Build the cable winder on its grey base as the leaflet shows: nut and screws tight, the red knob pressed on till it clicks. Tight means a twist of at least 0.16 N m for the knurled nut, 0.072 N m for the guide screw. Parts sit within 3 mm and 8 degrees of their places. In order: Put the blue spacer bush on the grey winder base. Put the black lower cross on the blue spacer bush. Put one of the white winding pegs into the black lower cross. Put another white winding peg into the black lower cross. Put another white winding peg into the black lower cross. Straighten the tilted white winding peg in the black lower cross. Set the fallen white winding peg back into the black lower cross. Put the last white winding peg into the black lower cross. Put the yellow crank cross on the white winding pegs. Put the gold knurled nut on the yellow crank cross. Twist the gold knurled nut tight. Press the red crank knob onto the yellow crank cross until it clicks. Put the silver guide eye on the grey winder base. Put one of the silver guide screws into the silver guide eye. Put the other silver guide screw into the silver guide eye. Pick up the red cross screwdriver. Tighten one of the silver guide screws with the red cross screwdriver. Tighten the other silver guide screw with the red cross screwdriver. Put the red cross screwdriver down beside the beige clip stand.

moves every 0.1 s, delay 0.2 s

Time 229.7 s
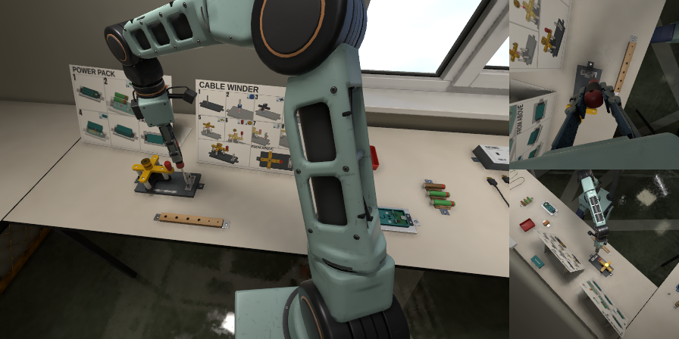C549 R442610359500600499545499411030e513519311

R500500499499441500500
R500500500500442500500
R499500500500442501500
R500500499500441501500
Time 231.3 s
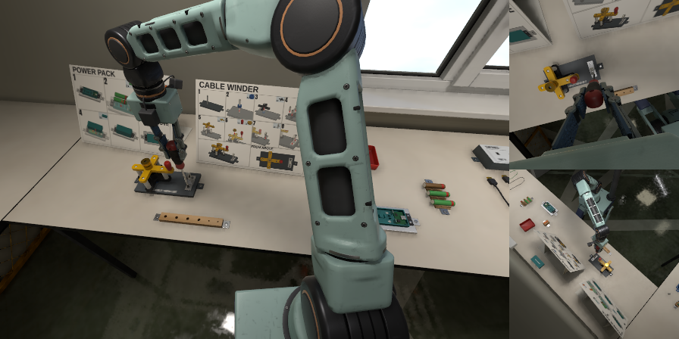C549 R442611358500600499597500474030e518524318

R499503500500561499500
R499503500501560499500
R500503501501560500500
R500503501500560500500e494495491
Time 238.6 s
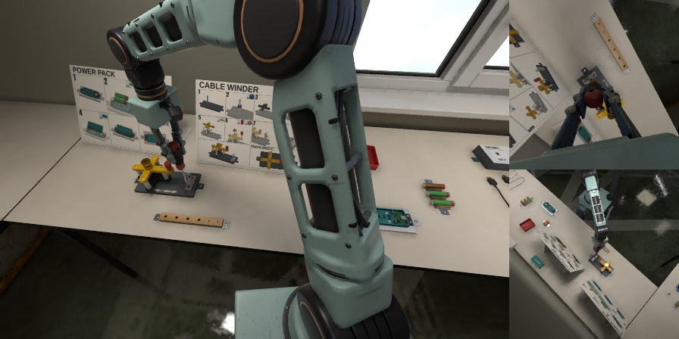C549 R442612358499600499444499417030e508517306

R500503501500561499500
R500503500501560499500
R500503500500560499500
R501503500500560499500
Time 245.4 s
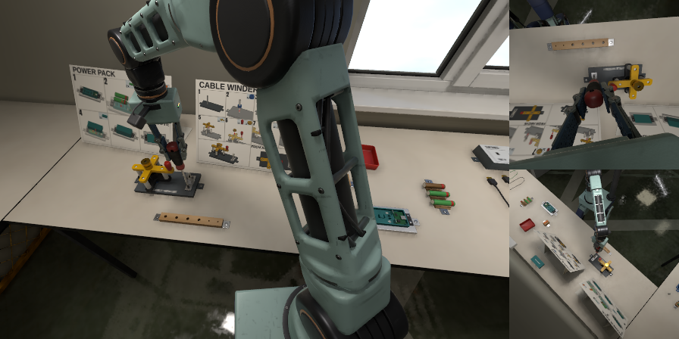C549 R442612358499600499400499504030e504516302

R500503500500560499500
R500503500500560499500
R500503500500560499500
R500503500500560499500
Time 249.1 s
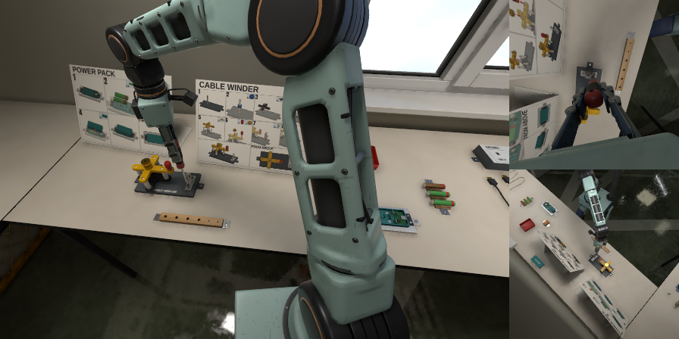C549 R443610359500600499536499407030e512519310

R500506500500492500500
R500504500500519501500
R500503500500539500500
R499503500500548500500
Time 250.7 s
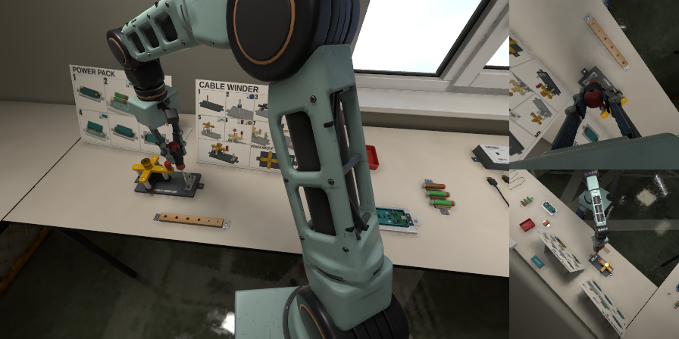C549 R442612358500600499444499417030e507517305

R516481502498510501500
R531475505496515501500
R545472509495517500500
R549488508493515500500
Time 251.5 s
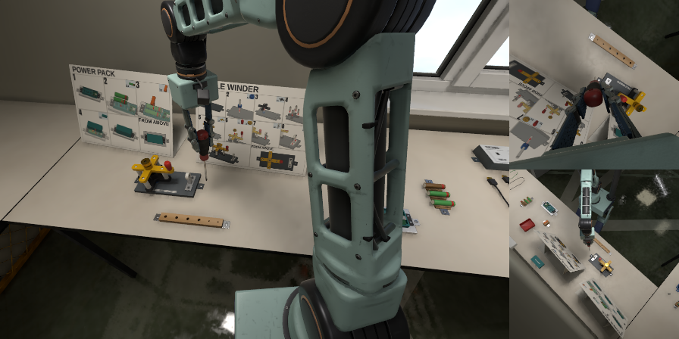C549 R466604362495599489422489439030e519512300

R550500509494512499500
R551501509494512499500
R551501510494511499500
R551501510494511499500
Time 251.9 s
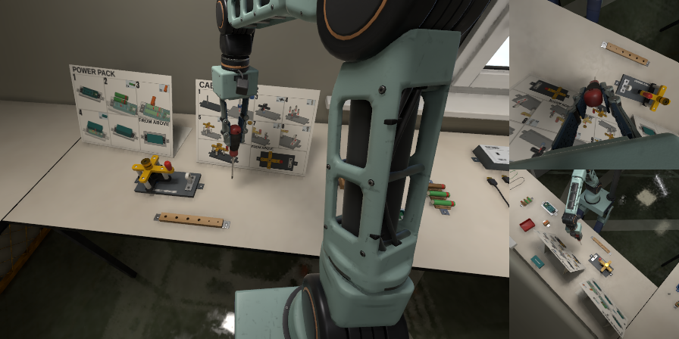C549 R488603366492598482412485455030e527511301

R550502509495511498500
R551503509495511498500
R550504509494510498500
R550505510494510498500
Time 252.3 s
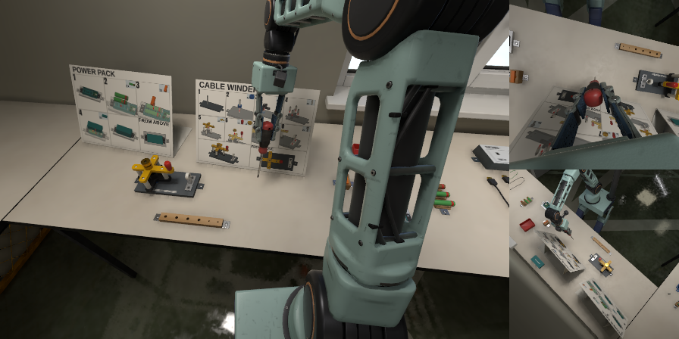C549 R510604370490596475405483473030e533513304

R550506510495510497500
R551507509495510497500
R550508509495510498500
R549510510495509498500
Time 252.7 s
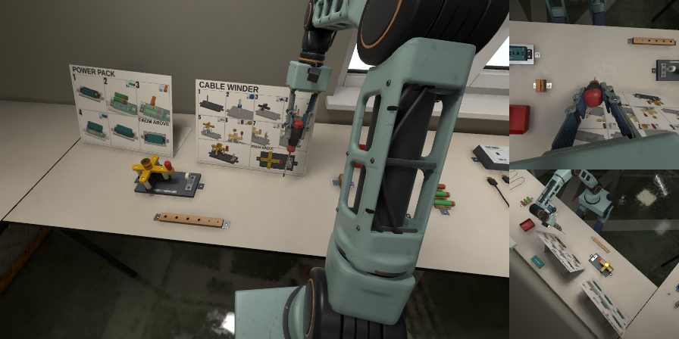C549 R533606374488594468402484490030e540518311

R549513510495509497500
R546515509495508497500
R538518507496507498500
R527520504497505498500
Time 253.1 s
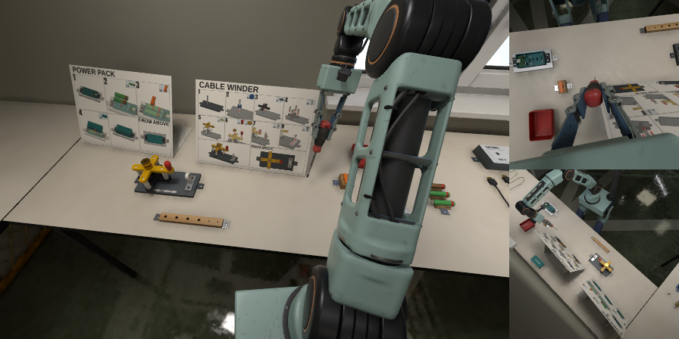C549 R554610378486592463401487505030e549527320

R514519502
R504517502
R500514509503500499500
R500515517504500499500
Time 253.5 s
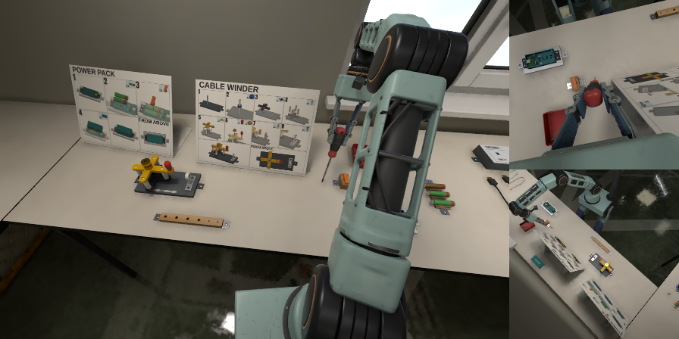C549 R567619380485590459401489513030e554536326

R500522523507501499500
R499525523507501499500
R499525522508500499500
R499527521508500499500
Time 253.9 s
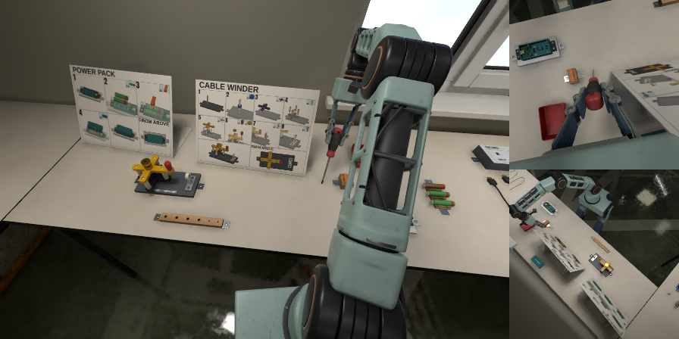C549 R567624387485592463401490513031e555541330

R500528518508501499500
R499527516508501499500
R499524512507500499500
R498520509506500499500
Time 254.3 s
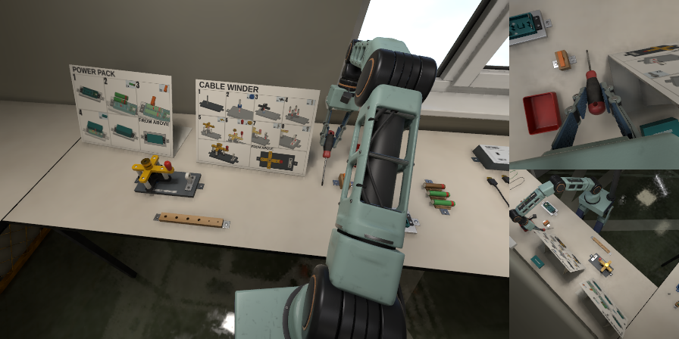C549 R567635395486595471402489514031e555547333

R499518507506500499500
R499517505505500499500
R499517504505500499500
R498517504505500499500
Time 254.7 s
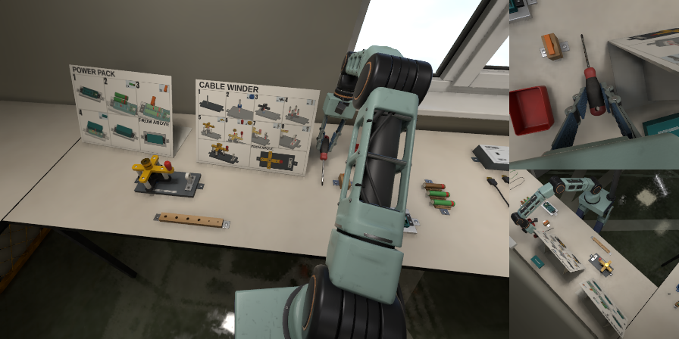C549 R567644399486596477401489513031e555548334

R498516503
R499514502504500500500
R499508501
hold
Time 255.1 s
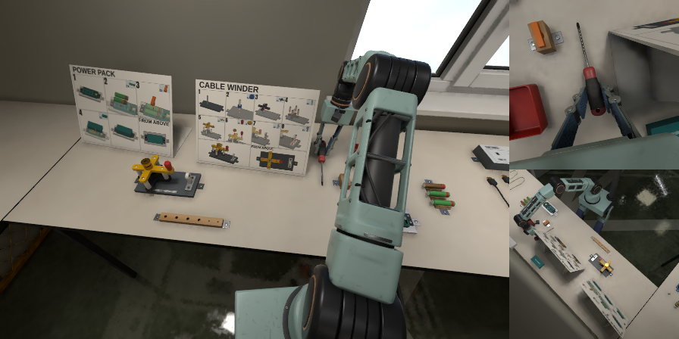C549 R566650401487597481401490513031e555549334

R500501501
hold
R500501501502500499517
hold
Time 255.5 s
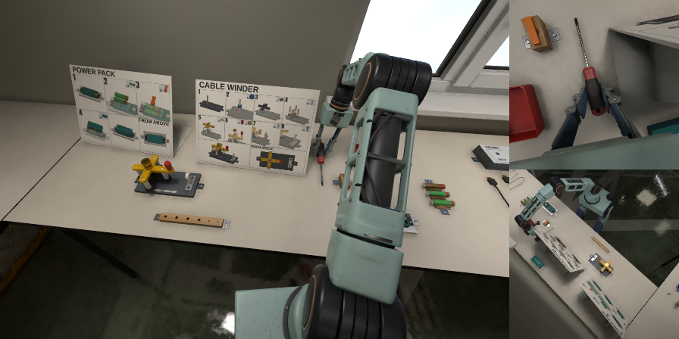C549 R566652401487598483401489513030e556549334

R500500500501500500500
hold
R501499500
R502490502
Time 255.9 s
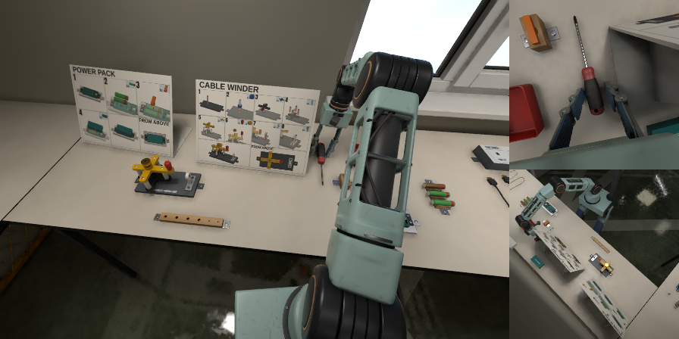C549 R566652401488598484401490513047e555548334

R503479503
R502472502
R500469498
R496472485
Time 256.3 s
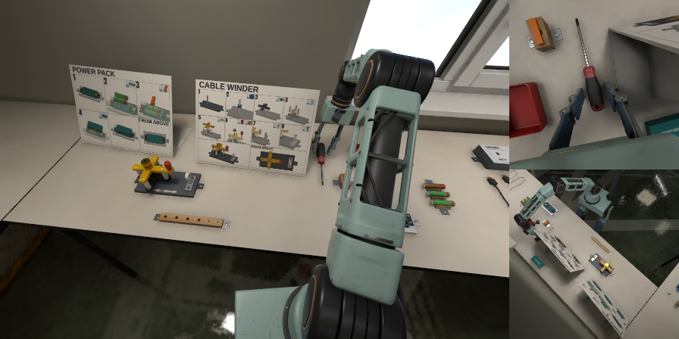C549 R566648401487598484401489513048e555547333

R492475474
R493479478
R496484488
R498493495
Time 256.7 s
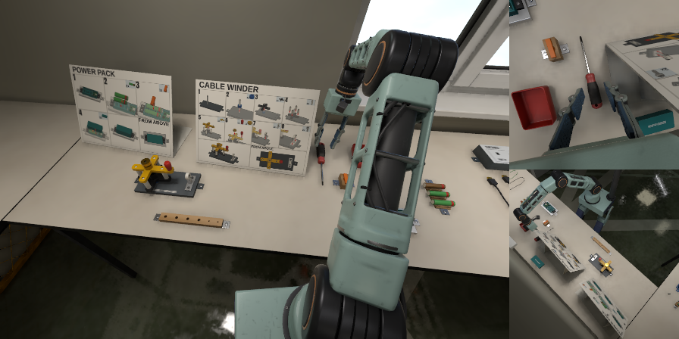C549 R565636396488598484401489513048e554536326

hold
R500500500
hold
hold
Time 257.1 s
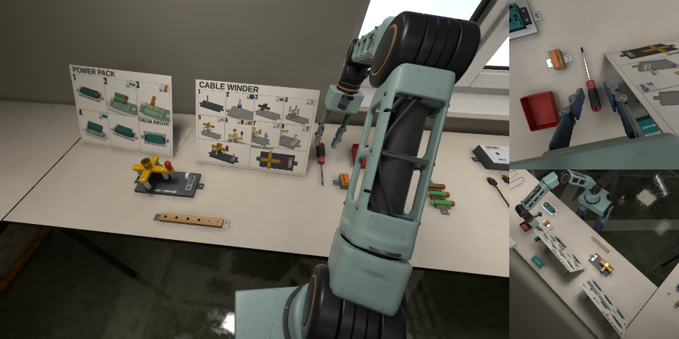C549 R564631392487598484401489513048e553532323

hold
hold
hold
hold
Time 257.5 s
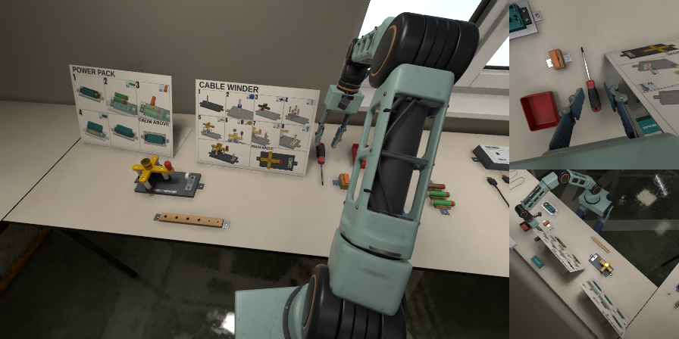C549 R564631392487598484401489513048e553532323

hold
hold
hold
hold
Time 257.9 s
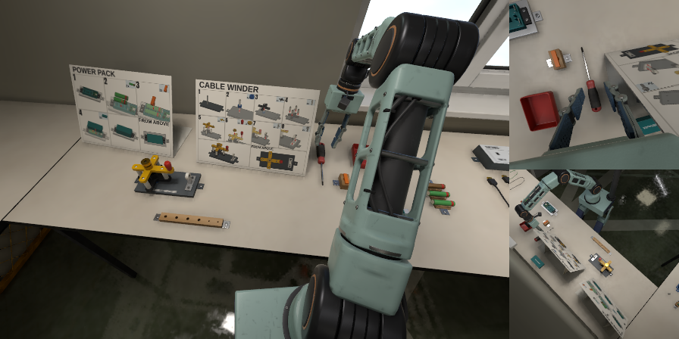C549 R564631392487598484401489513048e553532323

done
